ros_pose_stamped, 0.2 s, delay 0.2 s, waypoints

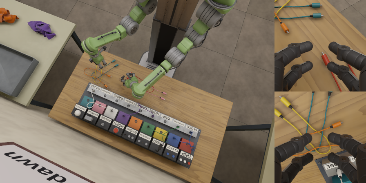R 419 -356 164, 0 1 -100, 34 94 1, 23, tips 18 -20 147, 18 20 147, -18 20 146, -18 -20 147. L 418 -143 100, -42 -56 -71, -80 60 0, 24, tips 18 20 146, 18 -20 146, -18 -20 147, -18 20 146. Base. Camera 754 89 1237, -23 -10 -97, -40 92 0
right_pose: {position: {x: 0.4189, y: -0.3558, z: 0.1644}, orientation: {x: -0.172, y: -0.985, z: -0.003, w: 0.000}}
right_gripper: {position: 0.0234}
right_thumb: {thumb_x: 0.0184, thumb_y: -0.0198, thumb_z: 0.1466}
right_index: {index_x: 0.0184, index_y: 0.0196, index_z: 0.1466}
right_middle: {middle_x: -0.0184, middle_y: 0.0199, middle_z: 0.1464}
right_ring: {ring_x: -0.0184, ring_y: -0.0200, ring_z: 0.1465}
left_pose: {position: {x: 0.4185, y: -0.1431, z: 0.1001}, orientation: {x: 0.413, y: -0.827, z: 0.170, w: 0.342}}
left_gripper: {position: 0.0237}
left_thumb: {thumb_x: 0.0184, thumb_y: 0.0201, thumb_z: 0.1464}
left_index: {index_x: 0.0184, index_y: -0.0196, index_z: 0.1462}
left_middle: {middle_x: -0.0184, middle_y: -0.0201, middle_z: 0.1465}
left_ring: {ring_x: -0.0184, ring_y: 0.0200, ring_z: 0.1460}
base: {forward: 0.0000, left: 0.0000, turn_left: 0.000}

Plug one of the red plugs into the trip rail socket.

right_pose: {position: {x: 0.4188, y: -0.3562, z: 0.1643}, orientation: {x: -0.173, y: -0.985, z: -0.001, w: 0.000}}
right_thumb: {thumb_x: 0.0184, thumb_y: -0.0199, thumb_z: 0.1466}
right_index: {index_x: 0.0184, index_y: 0.0197, index_z: 0.1466}
right_middle: {middle_x: -0.0184, middle_y: 0.0197, middle_z: 0.1463}
right_ring: {ring_x: -0.0184, ring_y: -0.0203, ring_z: 0.1466}
left_pose: {position: {x: 0.4028, y: -0.1346, z: 0.0803}, orientation: {x: 0.498, y: -0.733, z: 0.260, w: 0.382}}
left_gripper: {position: 0.0233}
left_thumb: {thumb_x: 0.0184, thumb_y: 0.0202, thumb_z: 0.1464}
left_index: {index_x: 0.0184, index_y: -0.0197, index_z: 0.1462}
left_middle: {middle_x: -0.0184, middle_y: -0.0202, middle_z: 0.1465}
left_ring: {ring_x: -0.0184, ring_y: 0.0209, ring_z: 0.1461}
base: {forward: 0.0003, left: 0.0005, turn_left: 0.000}
